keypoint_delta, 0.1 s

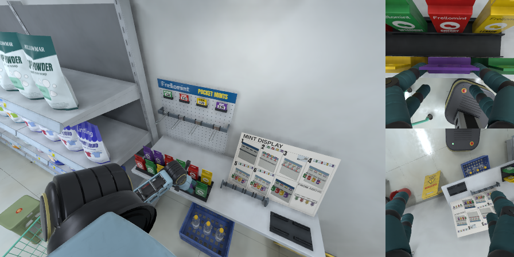R 349 170 22, 0 100 0, -70 0 71, 112, tips 19 -66 131, 19 66 131, -19 66 131, -19 -66 131. L -37 681 367, 13 95 28, 91 0 -42, 61, tips 19 38 131, 19 -39 131, -19 -38 131, -19 38 131. Base. Head 45 40. Camera 762, 0 64 77, 100 0 0

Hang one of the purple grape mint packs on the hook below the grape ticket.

R500500500t500500500i500500500m500500500r500500500 L500500500491500504509500496t500495500i500505500m500505500r500495500 B500500500 E499500
